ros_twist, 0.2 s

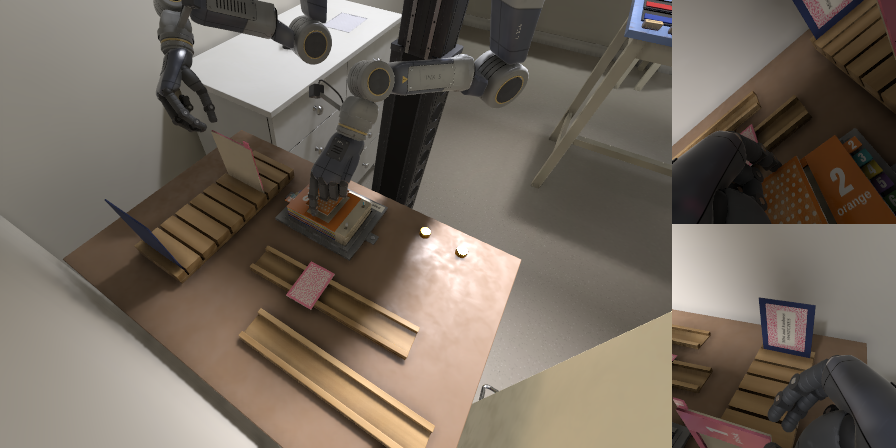R 470 -187 177, -10 58 -81, 99 10 -5, 16, tips 15 31 124, 24 62 126, 6 62 126, -10 40 66, -22 39 60. L 394 82 73, 1 0 -100, -99 -11 -1, 56, tips 15 1 125, 15 -96 126, 6 -44 68, -10 -41 61, -21 -40 55. Base. Camera 742 383 571, -48 -38 -79, -63 77 1

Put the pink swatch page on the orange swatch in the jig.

right_twist: {linear: {x: -0.007, y: 0.025, z: -0.034}, angular: {x: 0.00, y: 0.00, z: 0.00}}
right_gripper: {position: 0.016}
right_thumb: {thumb_x: 0.000, thumb_y: 0.000, thumb_z: 0.000}
right_index: {index_x: 0.000, index_y: 0.000, index_z: 0.000}
right_middle: {middle_x: 0.000, middle_y: 0.000, middle_z: 0.000}
right_ring: {ring_x: 0.000, ring_y: 0.000, ring_z: 0.000}
right_little: {little_x: 0.000, little_y: 0.000, little_z: 0.000}
left_twist: {linear: {x: -0.001, y: 0.000, z: -0.013}, angular: {x: 0.00, y: 0.00, z: 0.00}}
left_gripper: {position: 0.042}
left_thumb: {thumb_x: 0.000, thumb_y: 0.000, thumb_z: 0.000}
left_index: {index_x: 0.000, index_y: 0.000, index_z: 0.000}
left_middle: {middle_x: 0.000, middle_y: 0.000, middle_z: 0.000}
left_ring: {ring_x: 0.000, ring_y: 0.000, ring_z: 0.000}
left_little: {little_x: 0.000, little_y: 0.000, little_z: 0.000}
cmd_vel: {linear: {x: 0.000, y: 0.000}, angular: {z: 0.00}}
